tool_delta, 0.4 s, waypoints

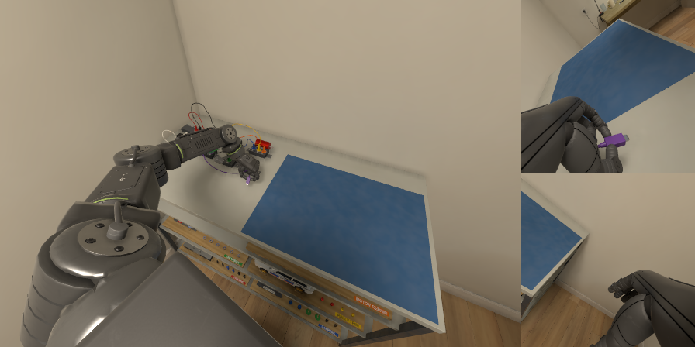R 510 313 -96, 0 100 0, 59 0 81, 81, tips 13 -10 103, 18 89 104, 3 90 105, -11 90 102, -24 88 86. L -46 574 522, -6 100 -4, -97 -4 26, 3, tips 14 -27 91, 15 -48 92, 6 -38 53, -8 -35 48, -18 -35 43. Base. Head 37 46. Camera 623, 0 72 70, 100 0 0

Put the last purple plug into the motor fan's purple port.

R500500500t500500500i500500500r500500500 L477509489488482467497t501488495i502510494m500500500r499499499l500500500 B500500500
